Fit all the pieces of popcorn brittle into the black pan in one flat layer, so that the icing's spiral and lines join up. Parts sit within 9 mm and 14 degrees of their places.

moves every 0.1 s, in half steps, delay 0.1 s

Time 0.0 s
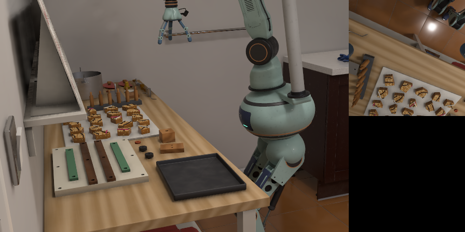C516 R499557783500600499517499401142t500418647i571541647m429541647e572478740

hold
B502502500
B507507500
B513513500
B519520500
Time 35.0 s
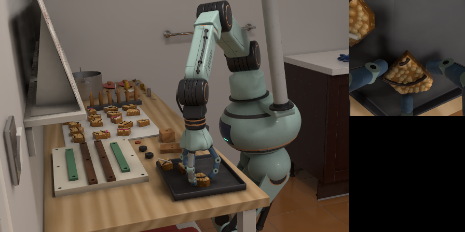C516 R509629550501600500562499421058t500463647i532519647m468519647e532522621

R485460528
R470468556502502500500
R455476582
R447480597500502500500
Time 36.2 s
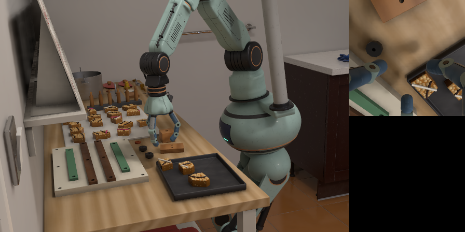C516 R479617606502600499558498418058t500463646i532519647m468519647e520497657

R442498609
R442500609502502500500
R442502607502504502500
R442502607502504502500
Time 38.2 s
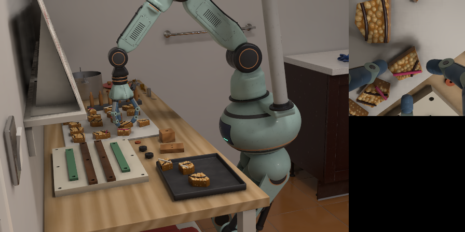C516 R444623672500600500552500415056t500464646i531518646m469518646e504500683

R500530500t500502500i497498500m503498499
R500520500t500500501i499500500m501499500
R500512500t500502500i497498499m504498499
Rt500501501i501501501m498501501
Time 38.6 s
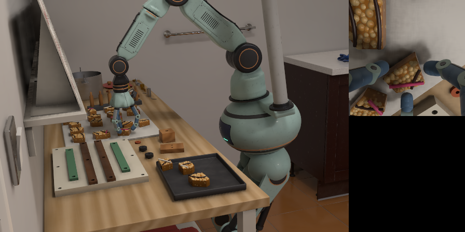C516 R444630672500600500552500415050t500465646i528516646m472516646e501503683

hold
Ri502501501
hold
Rt500506500i495497500m504497500
Ri495497500
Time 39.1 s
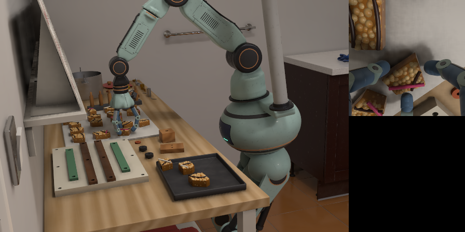C516 R444630672500600500552500415050t500467647i529517647m471517647e501503683

R500502500t500506500m505497500
Rt500502500i499499500m501500500
R500500500t500504498i496498498m504498498
R500494500
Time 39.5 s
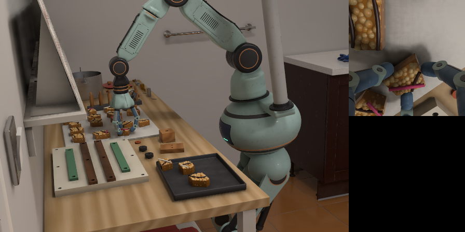C516 R444630672500600500552500415042t500472647i525515647m474515647e501503683

R500486500t500504499i495497499m505497499
R500474500
R502466496
R509470475500492498500
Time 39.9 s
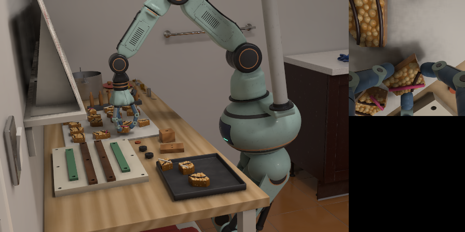C516 R444625671500600500552500415041t500472647i525514647m475515647e504500683

R519476452500482498500
R526484429500474500500
R532488412500470500500
R539490399500466500500
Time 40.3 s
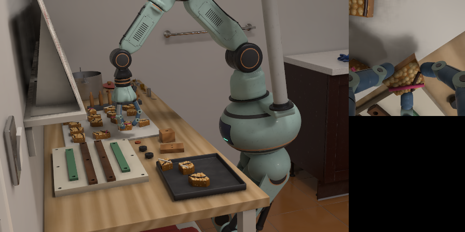C516 R450621657500600500567500425041t500472647i525514647m475515647e508498677

R541492387498462500500
R543494384498460500500
R543494384500460498500
R543494386500460498500
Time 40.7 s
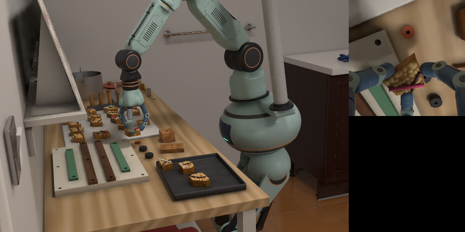C516 R459619632500600501586500448041t500472647i525514647m475515647e513498666

R543496384498460500500
R545496382498460500500
R545498384498460498500m504496498
R543498382498460498500
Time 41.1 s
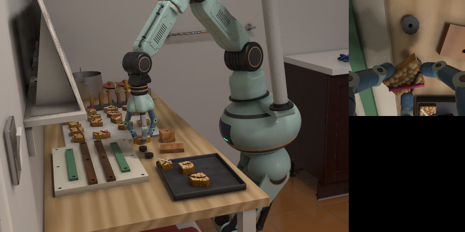C516 R469618606500600501597500477041t500472647i524514647m475515647e516501654

R543498384498460500500
R543500384498460500500
R545500386498460500500
R543500386498460500500
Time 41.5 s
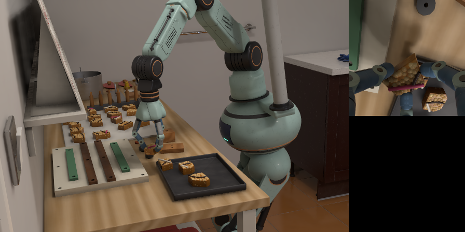C516 R479618581500600500600500508041t500472647i524514647m475514647e520509641

R543500384498460500500
R543502384498460500500
R543504386498460500500
R538506397498464500500
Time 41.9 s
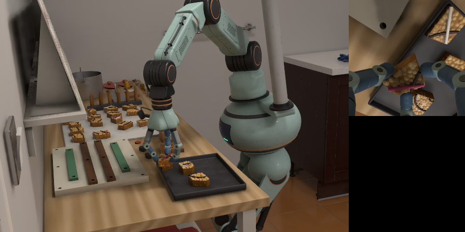C516 R489618555500600500592500538041t500472647i524514647m475514647e524521626

R534506410498470500500
R526504429500476500500
R522504443500480500500
R514504462498486498500
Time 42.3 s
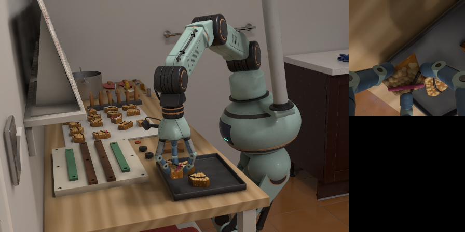C516 R495619538500600501583499556041t500472647i524514647m475514647e528537616

R509504477498492498500
R503502490
hold
hold
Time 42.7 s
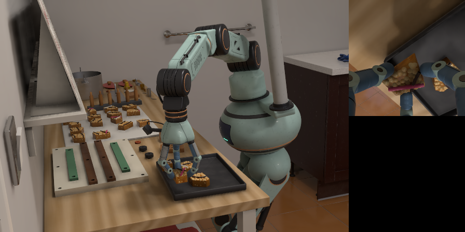C516 R496619535501600500581499559041t500472647i524514647m475514647e529541614

hold
R500512504
R501524506500500502500
R498530504
R500530502
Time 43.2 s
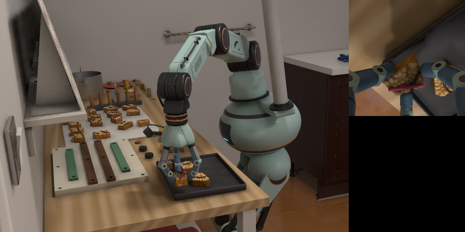C516 R496624536500600500581500559041t500472647i524514647m475514647e528541614

R500524500
R500518500
R500514500
R498512500
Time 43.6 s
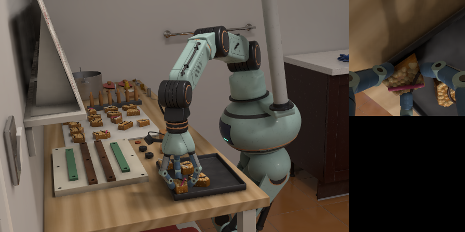C516 R496628536500600500581500559041t500472647i524514647m475514647e528543613

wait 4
Rt500503499i497498499m503498499
Rt500501500i499499500m501499500
Rt500499500i501501500m499501500
Rt500497500i503502500m497502500
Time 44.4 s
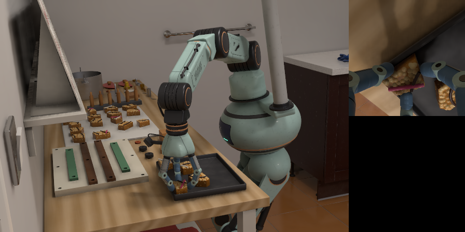C516 R496629536500600500581500559042t500471647i525514647m474514647e528544613

Rt500495500i505503500m496502500
Rt500495500m496503500
Rm499501500
hold
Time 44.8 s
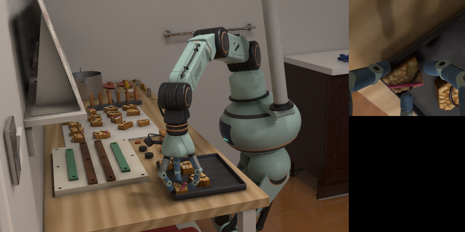C516 R496629536500600500581500559052t500466647i530517647m470517647e528544613

Rt500500499
R500492500i500500499
R500482502500502500500
R495472513500508500500
R489468529500514500500
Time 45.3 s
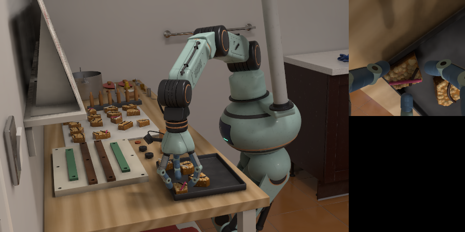C516 R496626537500600500582500557052t500466646i529517646m471517647e528540614

R480472555500524500500
R475478577500534500500
R467482596500544500500
R462486607500550498500
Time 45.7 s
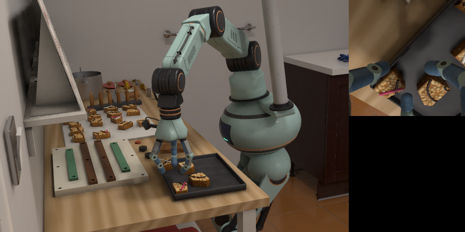C516 R490620553500600500594500535052t500466646i529517646m471517647e525523625

R461488613502552498500
R461490615502552500500
R461492615502552500500
R461494613502552500500
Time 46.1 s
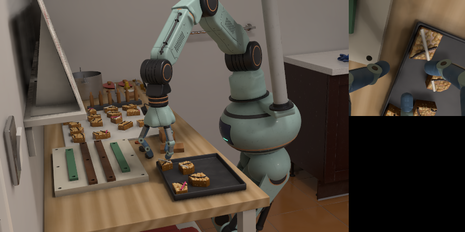C516 R481618579500600499600500494052t500466646i529517646m471517647e521508640

R459494613502550500500
R461494613502550500500
R461496615502552500500
R459498615502552500500
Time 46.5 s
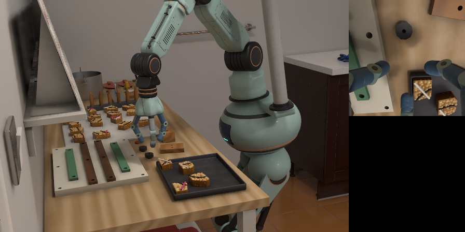C516 R472617604500600499590500456052t500466646i529517646m471517647e518500654

R461498613502552500500
R461498613502552500500
R459500615502552500500
R459500615502552500500
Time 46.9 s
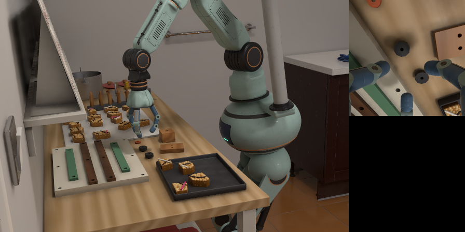C516 R464617630500600500565499424052t500466646i529517646m471517647e515496666

R461500613502552500500
R461502615502552500500
R459502615502552500500
R461504615502552500500
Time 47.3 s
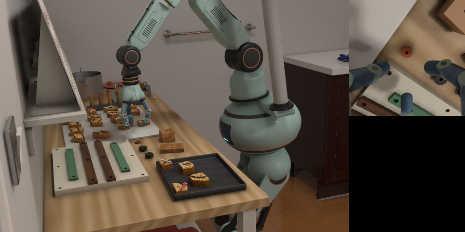C516 R455617655501600500530499405052t500466646i529517646m471517647e512495677

R461506613502552502500
R462506611502550502500
R465508603502546500500
R468508590502540500500
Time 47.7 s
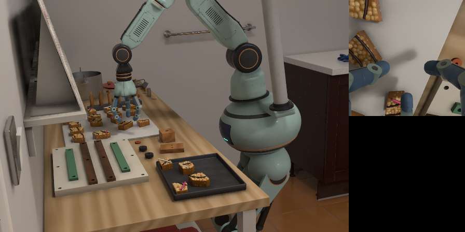C516 R447619679501600500492500400052t500466646i529517646m471517647e508496687

R474508571502532500500
R482508554502526502500
R488508538502518502500
R493504523500510500500
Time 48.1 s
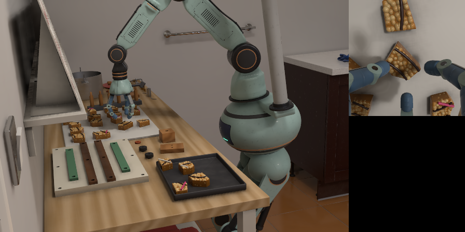C516 R442621692501600500472500404052t500466646i529517646m471517647e505499692

R495502511
hold
hold
hold
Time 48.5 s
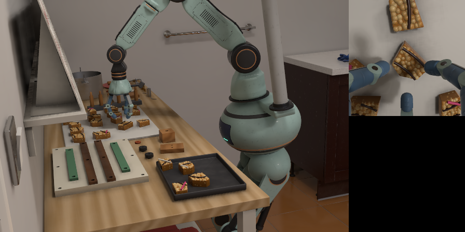C516 R442621693501600500471500404052t500466646i529517646m471517647e504499693

R502518498500502500500t500497500i502501500m498501500
R504534498
R502538498
R500532498m499501500
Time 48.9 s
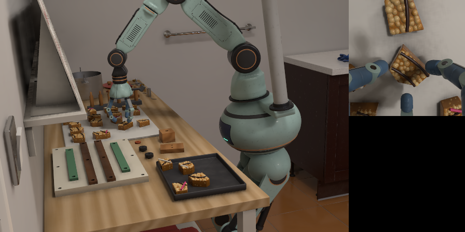C516 R442627693501600500470500405056t500463646i531518646m469518647e502502693

R500522500
R500512500
hold
hold
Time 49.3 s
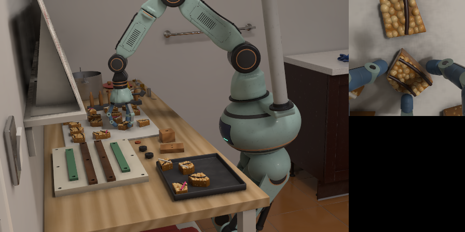C516 R442630693501600500470500405057t500463646i531518646m469518647e500503693

hold
Rt500505500i496498500m505497500
hold
Ri496498500
Rt500504500i496498500m504498499
R500494500t500501500i499499500
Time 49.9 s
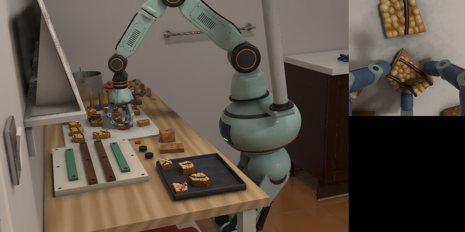C516 R442630693501600500470500405048t500468646i528516646m473516647e500503693

R500484500t500502499i497498499m505497498
R500472500t500502499
R502464498500498502500m504498499
R516466478500496500500m503498499
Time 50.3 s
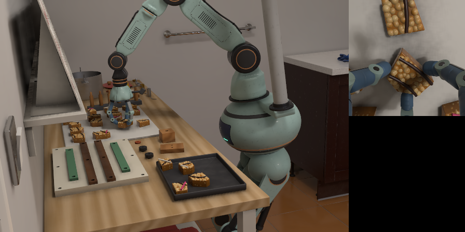C516 R442625693501600500470500405047t500468646i528516646m474515646e503500692

R531470454500492500500
R545478434500488500500
R555484419500486500500
R564488406500482498500
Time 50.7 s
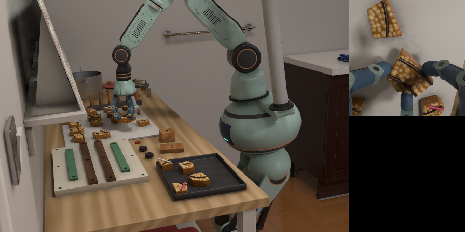C516 R450619682500600500477500403047t500468646i528516646m474515646e511494687

R571490397498480498500
R574490393498480500500
R574492391500482500500
R574494391500482498500
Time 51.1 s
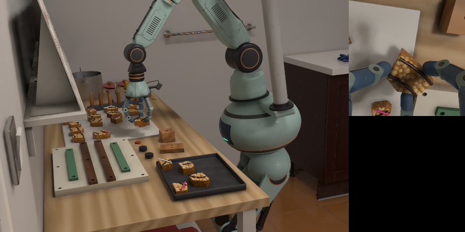C516 R465617659499600500491500400047t500468646i528516646m474515646e520489678

R574496391498480498500
R574498393498480498500
R574496391498480498500
R574498391498480498500
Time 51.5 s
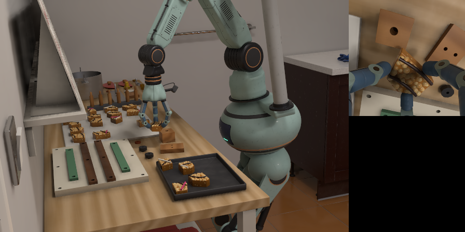C516 R482616636500600501506501400047t500468646i528516646m474515646e526488670

R574500391498480498500
R574502391498480498500
R574502391498480498500
R574502391498482498500
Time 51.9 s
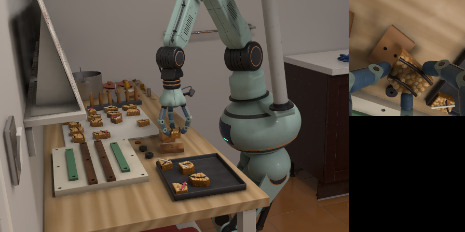C516 R498616612500600500521501402047t500468646i528516646m474515646e531490659

R574504391498482498500
R574506391498480498500
R572506393498480498500
R567508402500482498500
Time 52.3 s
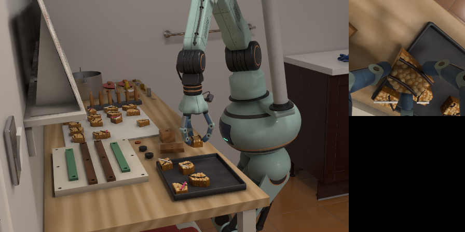C516 R514617588500600500535500406047t500468646i528516646m474515646e536495645

R557508415500484500500
R545508432498488500500
R536508448498492498500
R524508465498494498500
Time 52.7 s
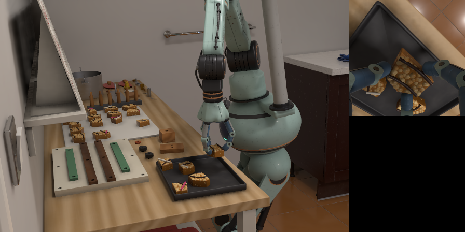C516 R526618571500600501545501411047t500468646i528516646m474515646e541501635

R514506478
R507504489498498500500
hold
hold
